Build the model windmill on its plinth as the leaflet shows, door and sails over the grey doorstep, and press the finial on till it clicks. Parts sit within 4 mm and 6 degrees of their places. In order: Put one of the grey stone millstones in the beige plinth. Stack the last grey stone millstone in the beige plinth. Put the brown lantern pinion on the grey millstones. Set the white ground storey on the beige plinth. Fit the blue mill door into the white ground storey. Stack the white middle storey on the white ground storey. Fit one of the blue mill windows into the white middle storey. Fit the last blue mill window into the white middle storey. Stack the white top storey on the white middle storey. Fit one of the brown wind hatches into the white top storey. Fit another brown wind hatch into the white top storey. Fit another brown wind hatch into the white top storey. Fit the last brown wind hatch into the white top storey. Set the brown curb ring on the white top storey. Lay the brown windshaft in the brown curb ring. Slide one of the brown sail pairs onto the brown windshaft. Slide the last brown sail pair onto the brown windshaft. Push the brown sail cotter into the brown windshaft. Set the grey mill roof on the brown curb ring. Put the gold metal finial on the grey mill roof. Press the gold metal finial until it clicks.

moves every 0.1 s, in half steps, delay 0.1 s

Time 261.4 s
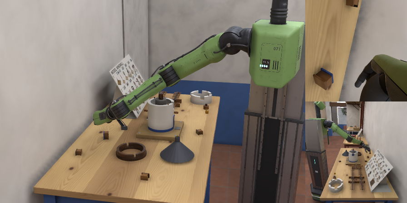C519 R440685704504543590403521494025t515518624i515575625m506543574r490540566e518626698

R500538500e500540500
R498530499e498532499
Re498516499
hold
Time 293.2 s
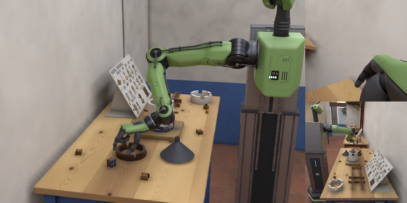C519 R468677610455588484414452481026t515518625i515575625m506544574r490540566e505604683

R481516544480530499500
R482516546480532499500
R485520546477532499500
R486520545477530499500
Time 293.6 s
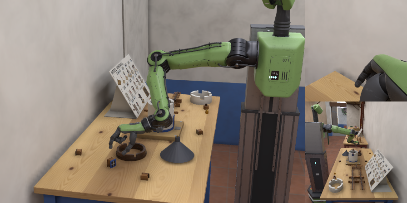C519 R463680619452586481412453509026t515518625i515575625m506544574r490540566e506609687

R488520546480530499500
R491522546480530499500
R493524546479530500500
R498526545479530500500
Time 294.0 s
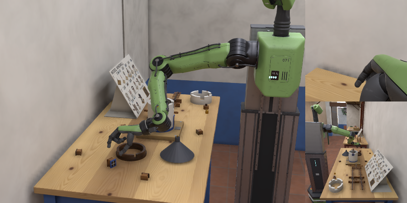C519 R460685629448583479417457536026t515518625i515575625m506544574r490540566e509616691

R499524541482528500500
R500522535484526501500
R500518527487520501500
R502514517490512501500
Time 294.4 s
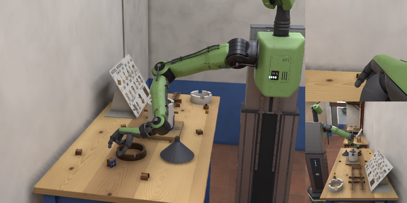C519 R459690638444580478427464558026t515518625i515575625m506544574r490540566e512623695

R502506509
hold
R500500500500500500500
hold
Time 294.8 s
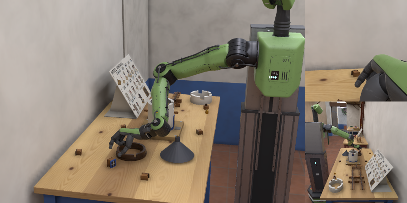C519 R459692640442579478430467564026t515518625i515575625m506544574r490540566e513624696

R499500499
R496504493500500497500
R491510487499502496500
R484518479499502493500
R480524478498500491500
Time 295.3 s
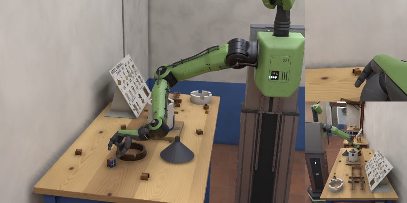C519 R457694638444580478430469564026t515518625i515575625m506544574r490540566e514627695

R485528484498498491500
R495530494498498491500
R500524500497500494500
R500516500499500496500
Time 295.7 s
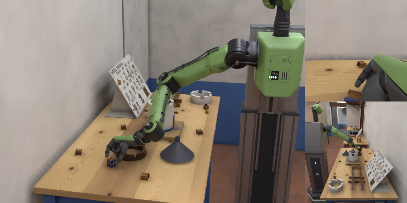C519 R455700635450583476428475564026t515518625i515575625m506544574r490540566e517634693

hold
hold
hold
Rt500505500i500496500
Ri500495500
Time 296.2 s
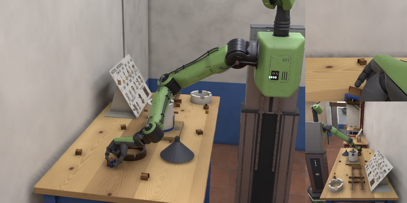C519 R455702635451584476427476564026t515518625i515575625m506544574r490540566e518636693

Rt500505500
Rt500505500i500495500
Rt500504500i500495500
Rt500505500i500495500
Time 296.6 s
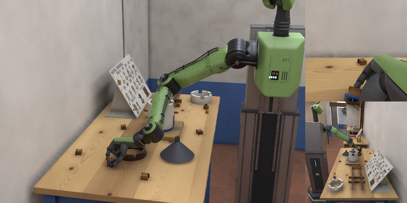C519 R455702635451584476427476564017t515525625i515569625m506544574r490540566e518636693

Rt500505500i500495500
Rt500505500i500495500
Rt500502499i500498499
Rt500506498i501493498m500500499r500500499
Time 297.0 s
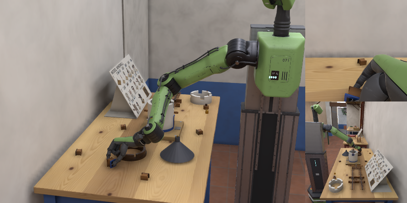C519 R455702635451584476427476564012t515528625i515566626m506544574r490540566e518636693

Rt501510497i502490497m500500497r500500497
Rt501511497i502489497
Rt501511497m500500497r500500497
Rt501511497m500500497r500500497
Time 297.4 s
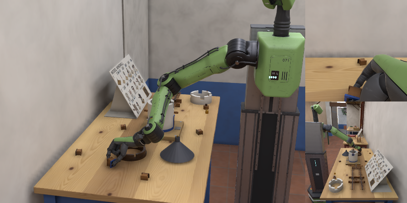C519 R455702635451584476427476564010t515529624i516564625m506544571r490540563e518636693

Rm500500497
Rm500500497r500500497
hold
Rm500500497r500501497
R501490499e500490500
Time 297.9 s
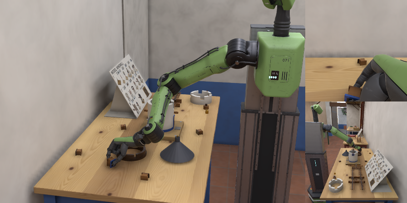C519 R455702635451584476427476564010t515529624i516565625m506544567r490540559e518636693

R501476499e500476500
R501466501m500501498r500501498e500466500
R501470501e500470500
R501484501
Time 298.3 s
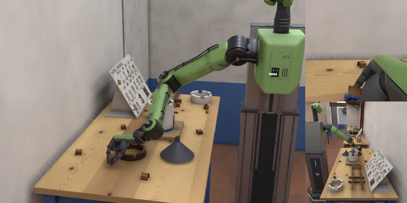C519 R455697635451584476427476564010t515529624i516565625m506544565r490541557e518632693

hold
hold
hold
hold
